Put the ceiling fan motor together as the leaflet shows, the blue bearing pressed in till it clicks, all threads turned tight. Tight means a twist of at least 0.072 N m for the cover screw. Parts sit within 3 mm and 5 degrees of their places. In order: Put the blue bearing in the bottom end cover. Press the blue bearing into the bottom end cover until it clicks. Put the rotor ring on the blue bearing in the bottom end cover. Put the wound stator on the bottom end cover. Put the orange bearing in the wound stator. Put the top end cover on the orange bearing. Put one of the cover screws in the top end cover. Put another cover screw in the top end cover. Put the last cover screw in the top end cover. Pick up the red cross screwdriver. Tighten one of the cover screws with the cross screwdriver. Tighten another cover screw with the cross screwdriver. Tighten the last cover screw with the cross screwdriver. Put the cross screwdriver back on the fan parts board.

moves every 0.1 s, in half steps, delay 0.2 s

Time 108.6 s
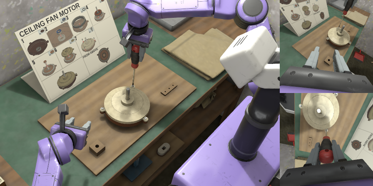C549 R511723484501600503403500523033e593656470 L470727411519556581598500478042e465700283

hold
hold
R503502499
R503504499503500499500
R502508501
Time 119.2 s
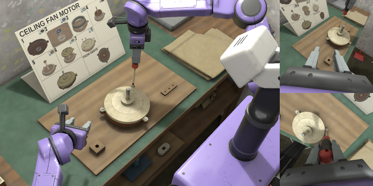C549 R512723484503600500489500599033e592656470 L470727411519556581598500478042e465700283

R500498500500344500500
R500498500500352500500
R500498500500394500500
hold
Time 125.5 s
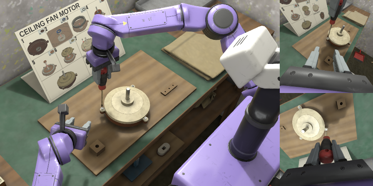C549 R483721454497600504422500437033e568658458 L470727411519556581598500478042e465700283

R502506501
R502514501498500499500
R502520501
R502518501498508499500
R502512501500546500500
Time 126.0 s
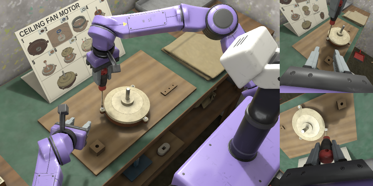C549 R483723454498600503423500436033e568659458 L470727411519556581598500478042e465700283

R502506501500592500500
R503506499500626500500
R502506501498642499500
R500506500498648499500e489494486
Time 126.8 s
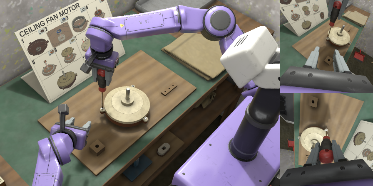C549 R484724454501600503405500530033e566659457 L470727411519556581598500478042e465700283

R501504498498650499500
R501504498500650500500
R503504499500650500500e498496495
R500504500498650499500
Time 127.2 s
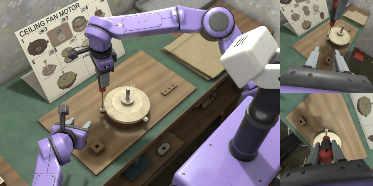C549 R484724453503600501468500595033e565659456 L470727411519556581598500478042e465700283

R500504500498650499500
R500504500499648497500
R500504500501648498500
R500504500499650497500e503488495
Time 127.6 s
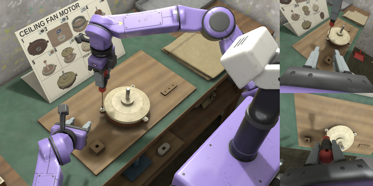C549 R484724453502600498539501592033e565658455 L470727411519556581598500478042e465700283

R500504500499650497500
R500504500499650497500
R500504500501648498500
R500504500501648498500
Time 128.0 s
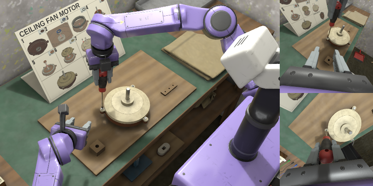C549 R483724453500600496597501523033e566656455 L470726411519556581598500478042e465700283

R500504500499650497500
R500506500498650499500e500482480
R500506500498650499500
R500506500499648497500
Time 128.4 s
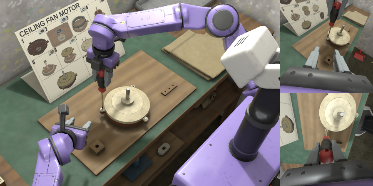C549 R483724453497600497583501443033e567654454 L470727411519556581598500478042e465700283

R500504500499640497500
R500496500499596497500
R502490501499540497500
R503488499500464500500
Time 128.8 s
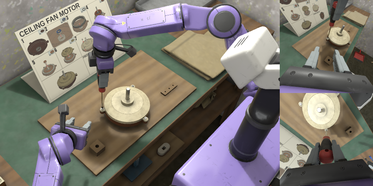C549 R483724454496600500516500401033e567651450 L470727411519556581598500478042e465700283

R503488499500406500500
R503494499500368500500
R501498498500352500500
R500500500500348500500
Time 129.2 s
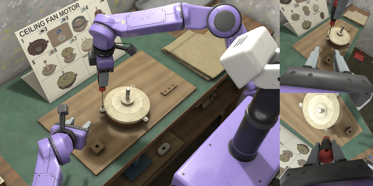C549 R483723453496600499534500406033e567651450 L470726411519556581598500478042e465700283

R500500500500346500500
R503500499500346500500e494514508
R503498499500346500500
R503498499500346500500
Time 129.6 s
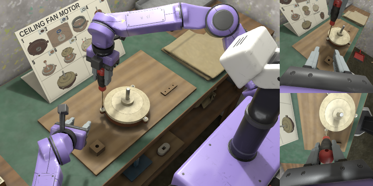C549 R483723453499600496593500463033e567654454 L470727411519556581598500478042e465700283

R500500500500346500500
R500500500500346500500
R502500501500346500500
R502500501500346500500
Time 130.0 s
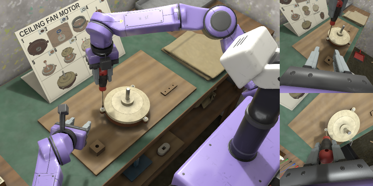C549 R484723453502600497589500546033e566656454 L470727411519556581598500478042e465700283

R502498501500346500500
R502498501500346500500e498500499
R500500500500346500500
R501500503500346500500
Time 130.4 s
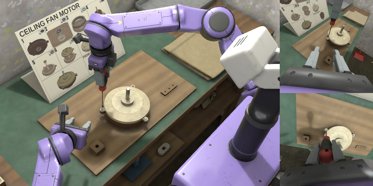C549 R484723453504600499523500597033e565658455 L470727411519556581598500478042e465700283

R499500502500346500500
R499500502500346500500
R500498500498344499500
R500498500500344500500
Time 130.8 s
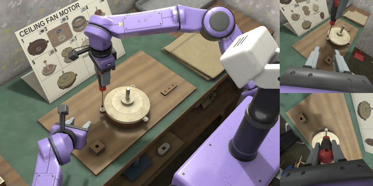C549 R484723454503600502441500581033e565658455 L470727411519556581598500478042e465700283

R500498500500352500500
R500500500500394500500
hold
R500500500500478500500
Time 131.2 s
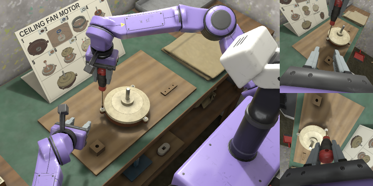C549 R484723454500600504400500509033e567659457 L470727411519556581598500478042e465700283

hold
hold
hold
R500502500501500498500
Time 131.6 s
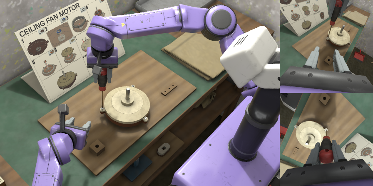C549 R484723454500600504400500492033e567659458 L470727411519556581598500478042e465700283

R500506500
R498510499
R500512500500508500500
R500510500500548500500e496498494
R503506499500594500500e493496490
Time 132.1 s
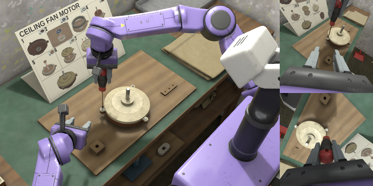C549 R483724454500600504400501492033e566659458 L470727411519556581598500478042e465700283

R503504499500632500500
R503504499500650500500
R501504498498656499500
R501504498498658499500
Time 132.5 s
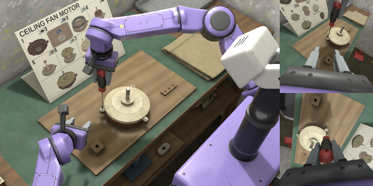C549 R484724454501600504405500531033e566659457 L470726411519556581598500478042e465700283

R501504498498658499500
R501504498498658499500e498496495
R502504496498658499500
R502504496500658500500
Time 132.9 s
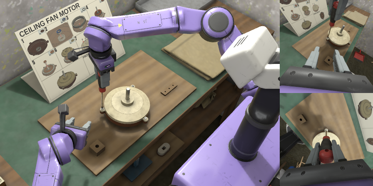C549 R484724454504600502452500588033e565659456 L470727411519556581598500478042e465700283

R500504496500656500500
R499504497498656499500
R498506499498658499500
R498506499498658499500e506490496
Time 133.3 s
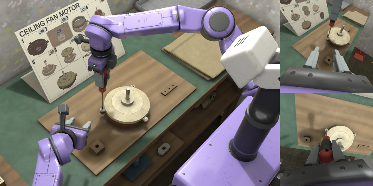C549 R484724453503600498537501593033e565658455 L470727411519556581598500478042e465700283

R498506499498658499500
R498506499498658499500
R498506499498658499500
R497506501498658499500
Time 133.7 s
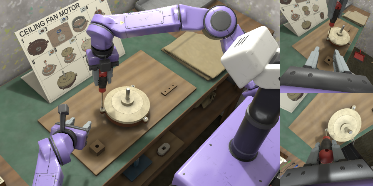C549 R483724453500600496598501521033e566656455 L470726411519556581598500478042e465700283

R499506502498658499500e503480484
R499506502498656499500
R500506500500656500500
R500504500500648500500
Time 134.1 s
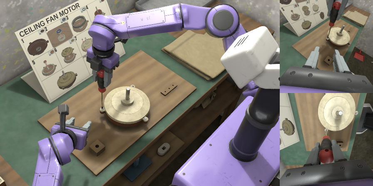C549 R483724453497600497579501438033e567654454 L470726411519556581598500478042e465700283

R500496500500604500500
R500490500498544499500
R500488500498466499500
R501488498498406499500
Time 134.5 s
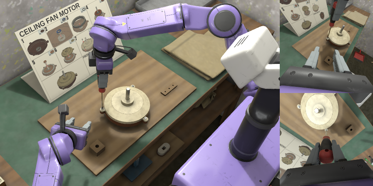C549 R483724453495600501510501401033e567651450 L470727411519556581598500478042e465700283

R503494499500368500500
R501498498500352500500
R500500500500348500500e497516512
R500500500500346500500
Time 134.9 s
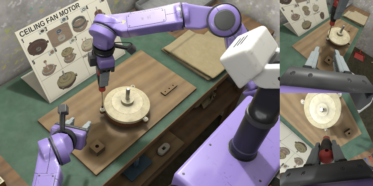C549 R483723453496600498543500410033e568652452 L470726411519556581598500478042e465700283

R503500499502346501500
R503498499502346501500
R503500499500346500500
R502498501500346500500
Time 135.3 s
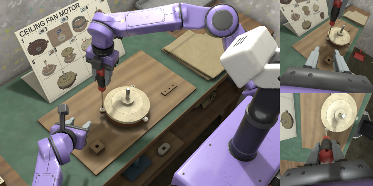C549 R483723453499600496596500473033e567654454 L470727411519556581598500478042e465700283

R502500501500346500500
R502500501500346500500
R502500501500346500500
R502500501500346500500
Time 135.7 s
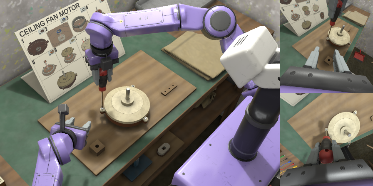C549 R484723453501600496589500546033e566657455 L470727411519556581598500478042e465700283

R502500501500346500500e495502497
R501500503500346500500
R500498500500346500500
R500498500500346500500
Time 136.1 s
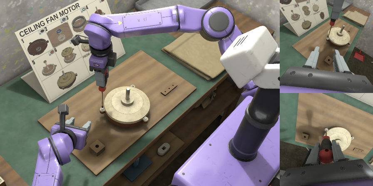C549 R484723453504600499513500599033e565658455 L470727411519556581598500478042e465700283

R499498502500346500500
R499500502500346500500
R499500502500346500500
R500500500500352500500
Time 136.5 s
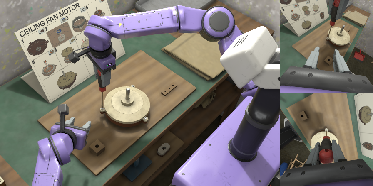C549 R484723453503600502433500574033e565659456 L470727411519556581598500478042e465700283

R500498500501392498500
hold
hold
R500500500500494500500
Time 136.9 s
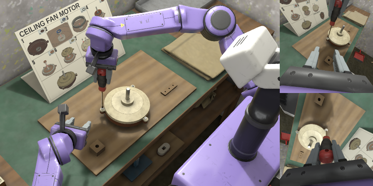C549 R484723454500600504400500503033e567659457 L470727411519556581598500478042e465700283

R500500500
hold
R500502500
R500506500
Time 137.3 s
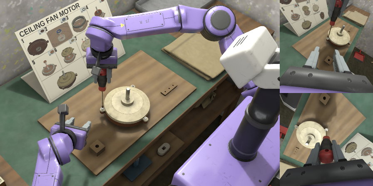C549 R483723454501600504400501493033e566659457 L470727411519556581598500478042e465700283

R500510500499500502500
R502512501
R502510501499526502500e501496498
R503508499500572500500
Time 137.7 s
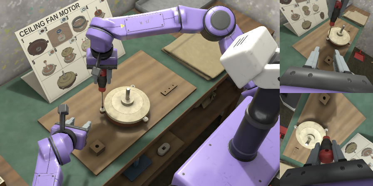C549 R483724454500600504400500493033e566660458 L470727411519556581598500478042e465700283

R501506498500616500500
R501506498501644498500
R501506498498654499500
R503506499498656499500
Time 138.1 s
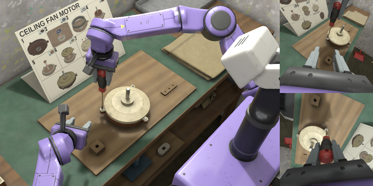C549 R484724454501600504405500532033e566659457 L470726411519556581598500478042e465700283

R503506499500656500500
R501506498500658500500
R501506498498658499500e495498496
R501506498498658499500
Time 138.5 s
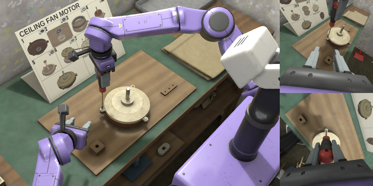C549 R484724453503600502462500593033e565659456 L470727411519556581598500478042e465700283

R501506498498658499500
R501506498498658499500
R498506499499658497500
R498506499499658497500
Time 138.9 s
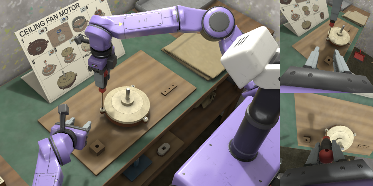C549 R484724453503600498537500593033e565658456 L470727411519556581598500478042e465700283

R498506499499658497500e503488493
R500506500498658499500
R500506500498658499500
R500506500498658499500
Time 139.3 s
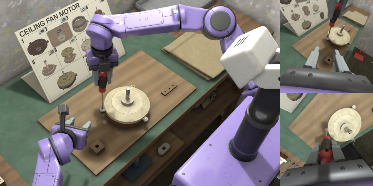C549 R483724453500600496598501520033e566657456 L470726411519556581598500478042e465700283

R499506502499658497500
R500506500499658497500
R500506500499658497500e497480479
R500506500498658499500
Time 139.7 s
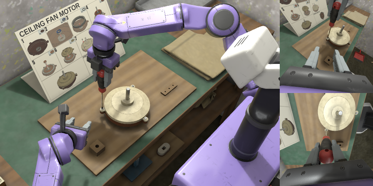C549 R483725453497600497585501447033e568655455 L470726411519556581598500478042e465700283

R502502501498628499500
R500494500498576499500
R500490500499504497500
R501488498499434497500
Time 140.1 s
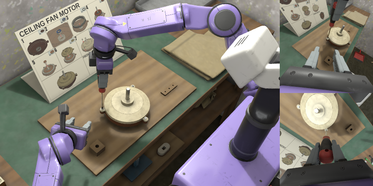C549 R483725453495600500509501400033e568651451 L470726411519556581598500478042e465700283

R503492499498384499500
R503496499500358500500
R502498501500350500500
R500500500500346500500
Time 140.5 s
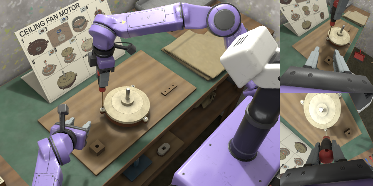C549 R483723453496600498542500409033e568652452 L470727411519556581598500478042e465700283

R501500498500346500500e493514506
R503500499500346500500
R503498499500346500500
R502498501500346500500
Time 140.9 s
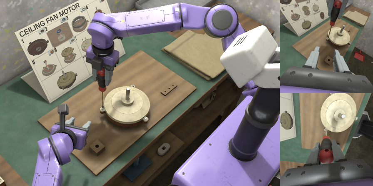C549 R483723453499600496596500472033e567655455 L470727411519556581598500478042e465700283

R502500501500346500500
R500500500499346502500
R502500501499346502500
R502500501500346500500
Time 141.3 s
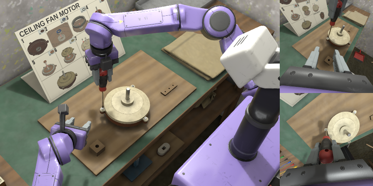C549 R484723453502600496589500545033e566657455 L470727411519556581598500478042e465700283

R502500501500346500500
R501500503500344500500e497500497
R500498500500344500500
R499498502500344500500
